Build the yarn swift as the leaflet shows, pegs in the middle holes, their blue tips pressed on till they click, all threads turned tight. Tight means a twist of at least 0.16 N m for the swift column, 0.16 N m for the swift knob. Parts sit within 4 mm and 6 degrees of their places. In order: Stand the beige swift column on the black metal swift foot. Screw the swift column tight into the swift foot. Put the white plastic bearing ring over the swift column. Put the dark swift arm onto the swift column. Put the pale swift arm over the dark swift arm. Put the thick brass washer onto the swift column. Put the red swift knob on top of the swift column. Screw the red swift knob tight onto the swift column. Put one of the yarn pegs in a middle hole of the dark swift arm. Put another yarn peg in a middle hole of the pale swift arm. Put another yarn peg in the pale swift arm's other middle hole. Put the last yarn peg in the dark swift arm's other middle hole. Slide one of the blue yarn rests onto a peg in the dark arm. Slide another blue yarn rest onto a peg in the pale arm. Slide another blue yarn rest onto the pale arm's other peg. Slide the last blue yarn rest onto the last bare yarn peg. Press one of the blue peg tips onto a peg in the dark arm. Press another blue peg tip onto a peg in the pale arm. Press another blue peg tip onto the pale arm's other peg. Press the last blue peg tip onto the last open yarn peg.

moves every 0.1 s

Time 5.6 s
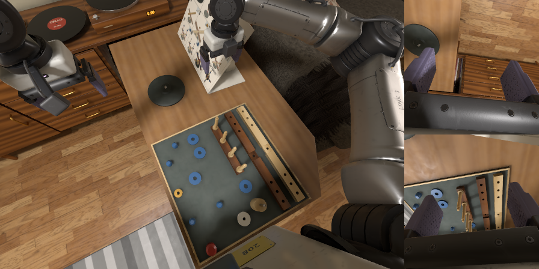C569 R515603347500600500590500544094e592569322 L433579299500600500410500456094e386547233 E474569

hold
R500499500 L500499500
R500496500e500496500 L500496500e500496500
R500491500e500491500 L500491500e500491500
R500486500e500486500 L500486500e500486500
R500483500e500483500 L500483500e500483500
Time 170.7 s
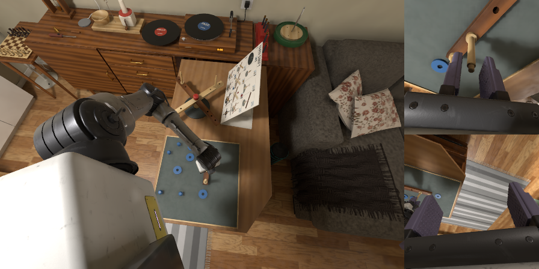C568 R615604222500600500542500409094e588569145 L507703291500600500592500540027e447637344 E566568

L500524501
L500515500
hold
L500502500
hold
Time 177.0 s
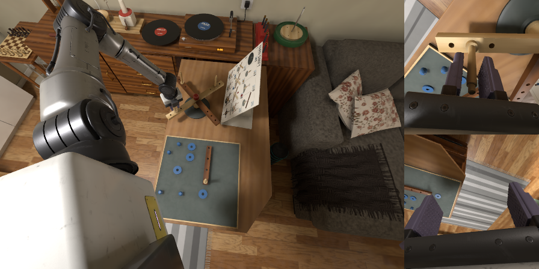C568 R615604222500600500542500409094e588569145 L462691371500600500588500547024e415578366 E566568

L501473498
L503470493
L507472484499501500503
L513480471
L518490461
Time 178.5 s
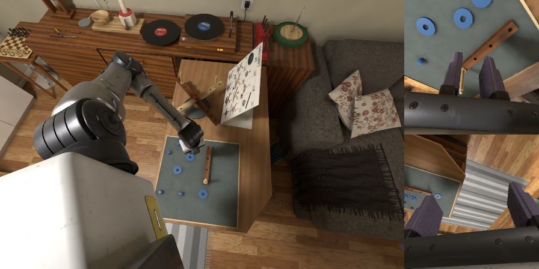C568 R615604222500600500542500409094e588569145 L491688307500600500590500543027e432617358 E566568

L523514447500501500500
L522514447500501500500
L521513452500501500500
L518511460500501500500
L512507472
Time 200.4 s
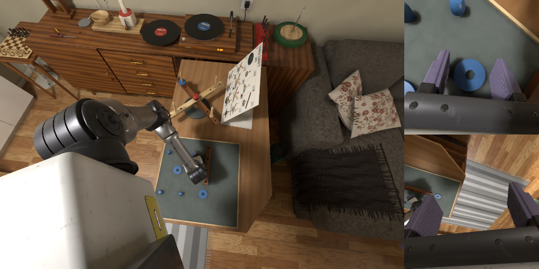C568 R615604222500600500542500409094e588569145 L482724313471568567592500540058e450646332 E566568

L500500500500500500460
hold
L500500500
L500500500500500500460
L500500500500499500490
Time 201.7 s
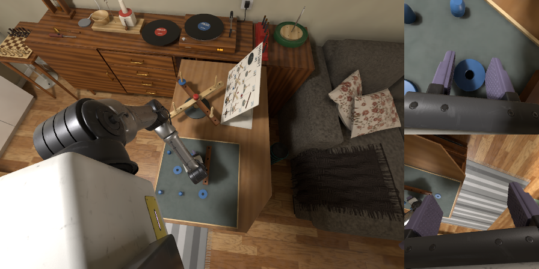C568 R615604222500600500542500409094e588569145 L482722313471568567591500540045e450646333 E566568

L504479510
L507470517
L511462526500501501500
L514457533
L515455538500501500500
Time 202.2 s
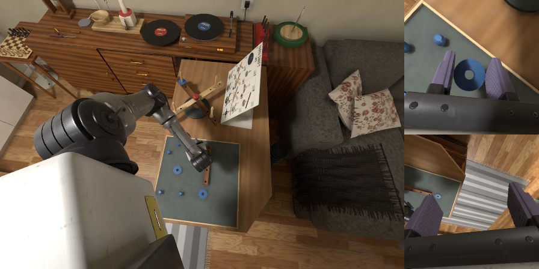C568 R615604222500600500542500409094e588569145 L487703325471569567592500539045e448637344 E566568

L515455539
L515454539501501500500
L516454539501501500500
L517456540500501500500
L517458541500501501500
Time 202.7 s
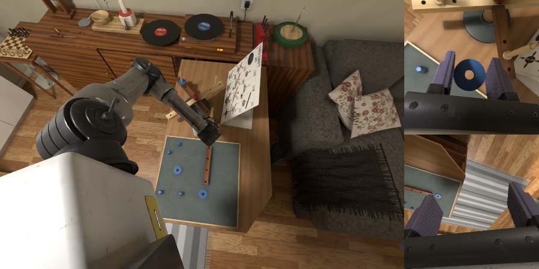C568 R615604222500600500542500409094e588569145 L496679347473569567593500538045e446619358 E566568

L517465543501501500500
L519474547501501500500
L521486551500502500500
L522495554
L523502556500502500500
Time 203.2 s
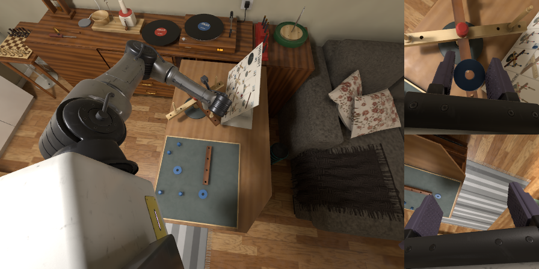C568 R615604222500600500542500409094e588569145 L506670374474568568593501535045e446608365 E566568

L523505557e512492504
L523506556501502499500e515496502
L523506555501502499500
L521507550500502499500
L519506543500502499500
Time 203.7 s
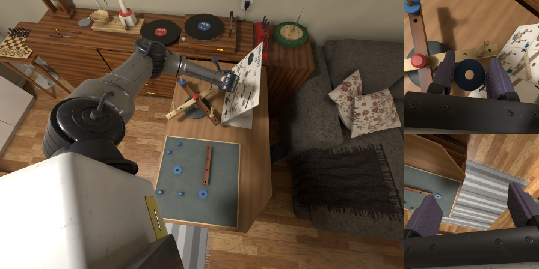C568 R615604222500600500542500409094e588569145 L518672404476568569594500533045e454606365 E566568

L513504530
L508503518
L504503508
hold
hold
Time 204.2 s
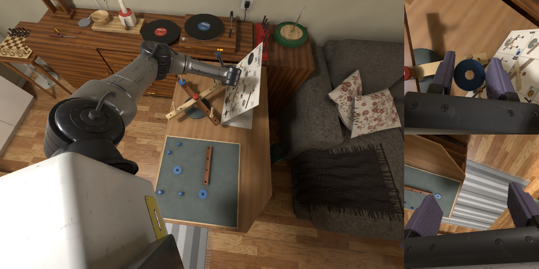C568 R615604222500600500542500409094e588569145 L521673411477568570595500532045e459607364 E566568

hold
L499500500
hold
L500500501
L498501506
L496503512
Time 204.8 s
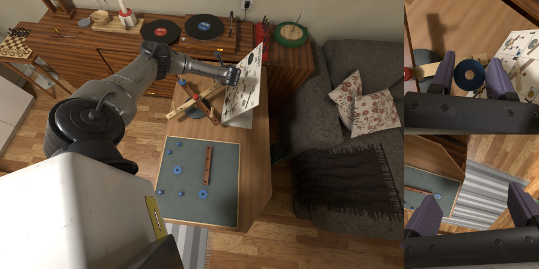C568 R615604222500600500542500409094e588569145 L521674412477568570595500532045e459607364 E566568

L495505517
L495507517
L496509511
L498512504
L500515500
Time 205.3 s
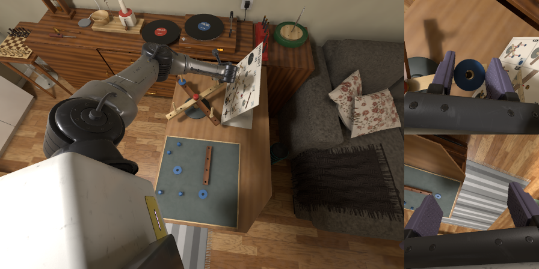C568 R615604222500600500542500409094e588569145 L518678419477568569595500532045e460609363 E566568

L500518500
L500524500
L500529500
L500532499500501500500
L500531499
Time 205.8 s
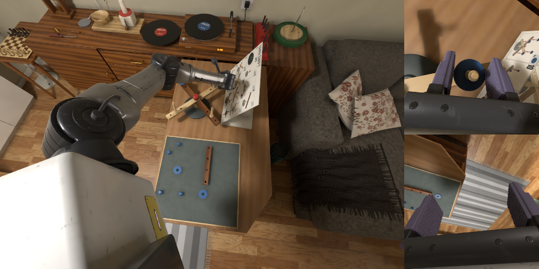C568 R615604222500600500542500409094e588569145 L518692419477568569595500532045e466616359 E566568

L500523500
L500514500
L500506500
hold
hold
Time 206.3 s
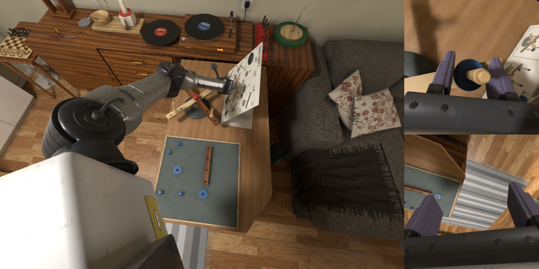C568 R615604222500600500542500409094e588569145 L518699418477568570595500531045e470620355 E566568

L500500500
L500500500500500500513
hold
hold
hold
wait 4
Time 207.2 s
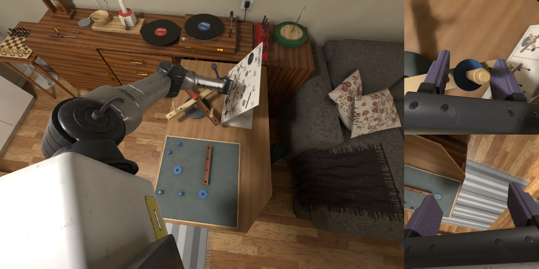C568 R615604222500600500542500409094e588569145 L518699418477568570595500531058e470620355 E566568

L500493499
L500484498
L500472496
L500462492
L500458481500499500500e478476517
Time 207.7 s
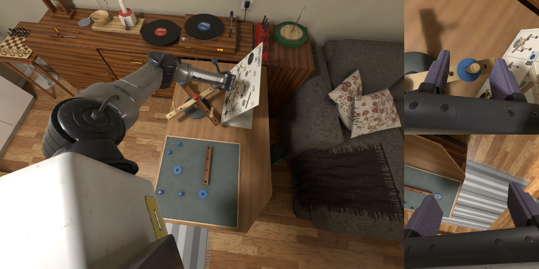C568 R615604222500600500542500409094e588569145 L518685415477568570595500532058e463614360 E566568

L499461468500499500503
L498472454
L497481444500499501500
L495487438500498501500
L494490436
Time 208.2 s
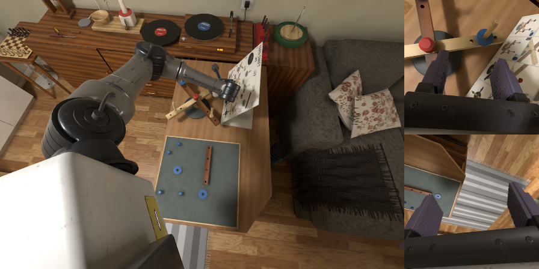C568 R615604222500600500542500409094e588569145 L517672387476568569594500533061e454608364 E566568

L491495437499498500500
L489501438
L487509440500498501500
L484517442
L480523444
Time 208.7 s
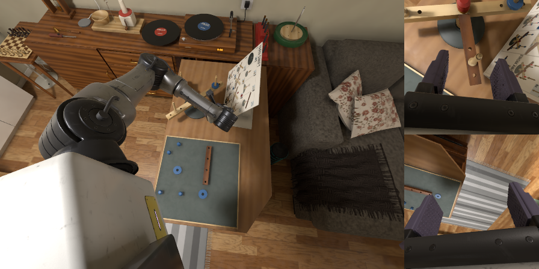C568 R615604222500600500542500409094e588569145 L510676355474568569594500535061e454616360 E566568

L477526447500499500500e504522486
L475527449500498500500e512513490
L474527450e520507493
L471527452499499500500e522507492
L467528453499498500500e519512488
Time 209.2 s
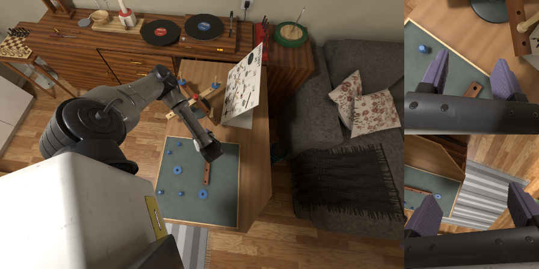C568 R615604222500600500542500409094e588569145 L496691328473568568593499537061e460624355 E566568

L463528454e515517484
L462528454e510521480
L460527456499499501500e505524477
L459527457499498501500e501526475
L462524462e497525475
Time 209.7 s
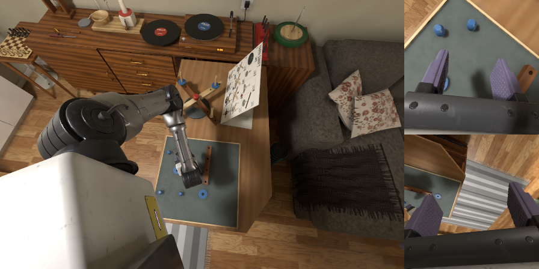C568 R615604222500600500542500409094e588569145 L475705304471568567592500539061e465636343 E566568

L467520467500499500500e493522476
L477515477
L486509486
L494504494
hold
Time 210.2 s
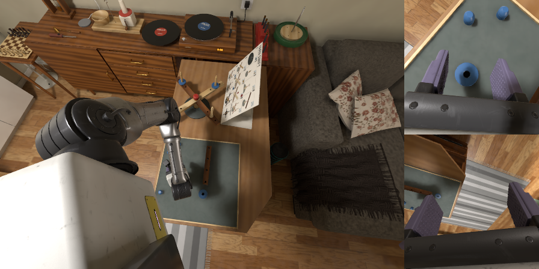C568 R615604222500600500542500409094e588569145 L466711294471568567592500540061e462643335 E566568

L500500500
hold
L500501500
L500508500
L500516500
L500523500
L500525500
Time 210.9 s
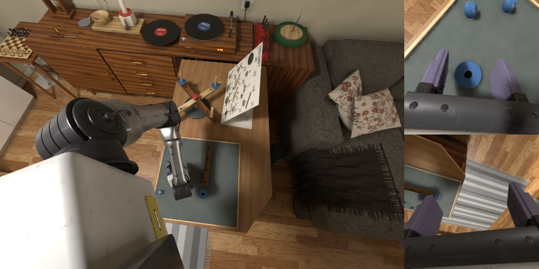C568 R615604222500600500542500409094e588569145 L466719294471568567592500540061e463645332 E566568

L500520500
L500512500
L500506500
hold
hold
L500500500500499500460
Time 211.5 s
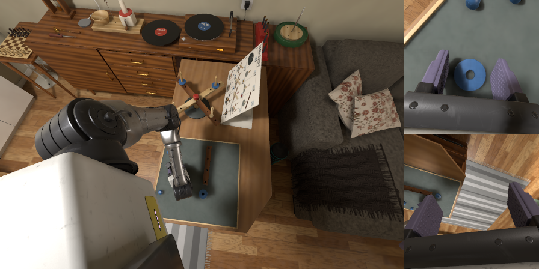C568 R615604222500600500542500409094e588569145 L465724294471568567592500540061e463647330 E566568

L500500501500499500460
L500499500500500500460
hold
L500500500500500500460
L500500500500500500460
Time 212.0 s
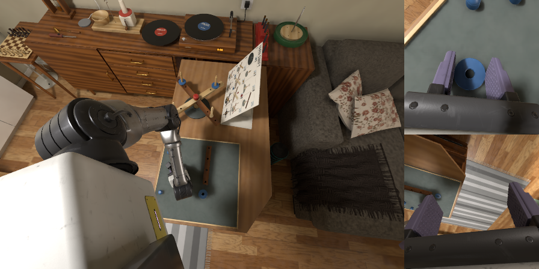C568 R615604222500600500542500409094e588569145 L466723294470568567592500540044e462647330 E566568

L500500500500500500490
L500500500500500500490
L500500500500500500490
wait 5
L500496501
L500490504
L500482512
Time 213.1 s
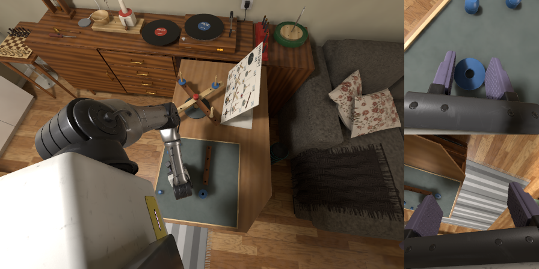C568 R615604222500600500542500409094e588569145 L466720296471568567592500540043e462646331 E566568

L500476522500501500500
L499472534500502500500e496475533
L499469543
L500467548501502500500
L499468550
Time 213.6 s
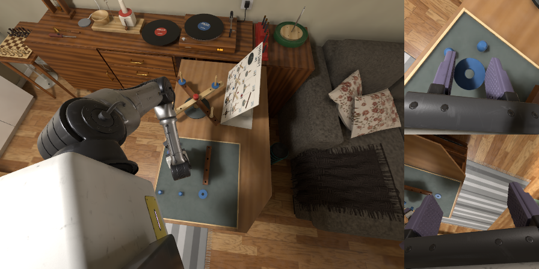C568 R615604222500600500542500409094e588569145 L465704316473568568593500537043e458631349 E566568

L499469551501502501500
L499468552500502501500
L499468551500502500500
L499468551501503500500
L499468551
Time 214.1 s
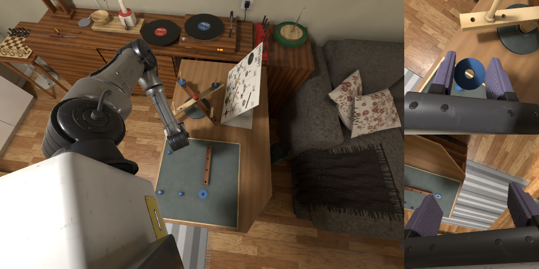C568 R615604222500600500542500409094e588569145 L464687344475568569594501533043e444606365 E566568

L499469550500502500500
L499472545500502500500
L499476538501502500500
L500483527
L500489517
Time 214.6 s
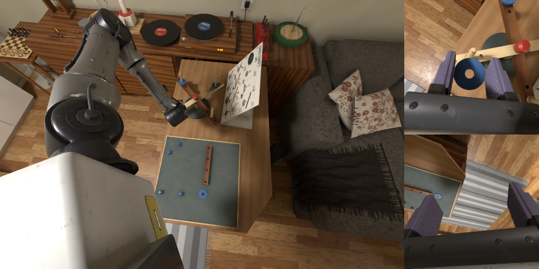C568 R615604222500600500542500409094e588569145 L464674365477568570595501531043e428587369 E566568

L500495508
hold
hold
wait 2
L498501506
L497503513
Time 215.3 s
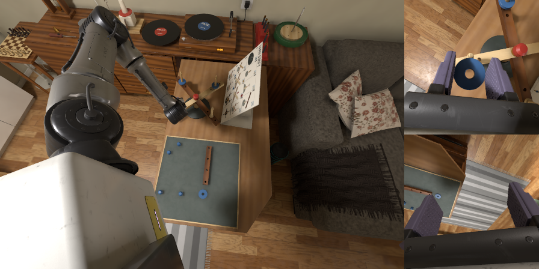C568 R615604222500600500542500409094e588569145 L463673367477567570595500531043e426585369 E566568

L495504518
L495506518499500499500
L496510512
L498513505
L500515500e513506502
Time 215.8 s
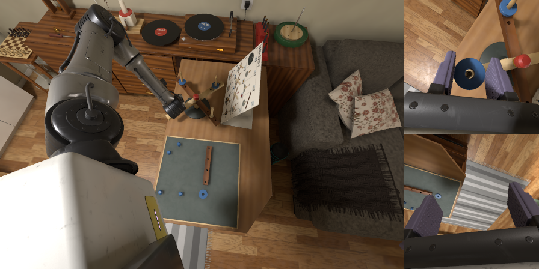C568 R615604222500600500542500409094e588569145 L461678374477568570595500531043e425585369 E566568

L501517499e514510501
L501522500e514514500
L499529499
L500532500
L500531500
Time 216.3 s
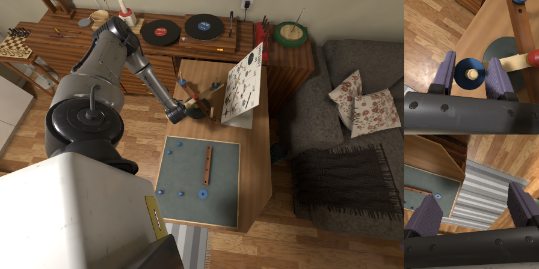C568 R615604222500600500542500409094e588569145 L461692374477568570595500531043e434593369 E566568

L500524500
L500515499
L500506499
L500502500
hold
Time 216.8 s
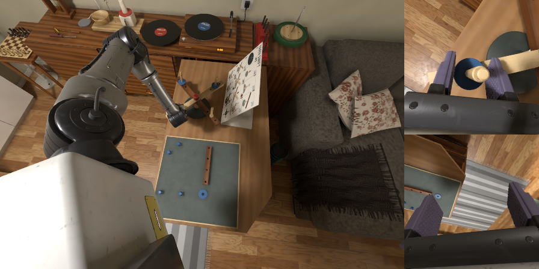C568 R615604222500600500542500409094e588569145 L461699374477568570595500531043e437598368 E566568

hold
L500499500500500500514
hold
hold
hold
hold
